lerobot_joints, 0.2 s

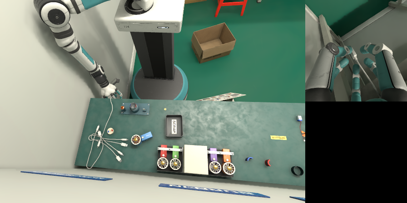R joints 46 75 108 103 33 -166, 424 -189 687, 44 31 -84, 84 18 50, 39, tips 0 -28 147, 27 -9 147, 16 22 147, -16 22 147, -26 -8 147. Torso joints 783. Base. Camera 775 255 1681, -36 -18 -92, -16 98 -13
{"j1.pos": 46.4, "j2.pos": 74.8, "j3.pos": 108.4, "j4.pos": 103.5, "j5.pos": 33.0, "j6.pos": -166.1, "grip.pos": 25, "thumb_x.pos": 0.0, "thumb_y.pos": -27.8, "thumb_z.pos": 147.0, "index_x.pos": 26.9, "index_y.pos": -8.8, "index_z.pos": 146.7, "middle_x.pos": 16.4, "middle_y.pos": 22.3, "middle_z.pos": 146.8, "ring_x.pos": -16.3, "ring_y.pos": 22.3, "ring_z.pos": 146.7, "little_x.pos": -26.0, "little_y.pos": -8.4, "little_z.pos": 146.6, "t1.pos": 783.4, "forward.pos": 0.0, "left.pos": 0.0, "turn_left.pos": 0.0}

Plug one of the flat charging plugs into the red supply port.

{"j1.pos": 46.8, "j2.pos": 74.8, "j3.pos": 108.7, "j4.pos": 103.5, "j5.pos": 33.1, "j6.pos": -166.5, "grip.pos": 20, "thumb_x.pos": 0.0, "thumb_y.pos": -22.8, "thumb_z.pos": 147.0, "index_x.pos": 22.4, "index_y.pos": -7.4, "index_z.pos": 146.8, "middle_x.pos": 13.8, "middle_y.pos": 18.8, "middle_z.pos": 146.8, "ring_x.pos": -13.8, "ring_y.pos": 18.8, "ring_z.pos": 146.7, "little_x.pos": -22.0, "little_y.pos": -7.4, "little_z.pos": 146.6, "t1.pos": 783.4, "forward.pos": 0.1, "left.pos": -0.1, "turn_left.pos": 0.0}
